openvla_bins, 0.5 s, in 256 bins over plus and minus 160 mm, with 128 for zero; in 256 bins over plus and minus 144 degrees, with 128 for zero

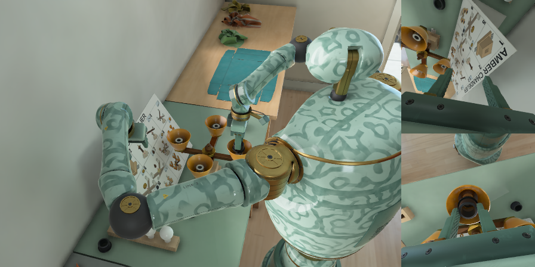R 139 32 1244, 2 76 65, -26 64 -73, 36. L -208 32 1076, 6 35 94, -100 -2 7, 62. Base. Camera 1047, -3 -76 -66

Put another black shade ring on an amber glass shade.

131 135 133 128 128 128 60 128 128 128 128 128 128 145 128 128 128
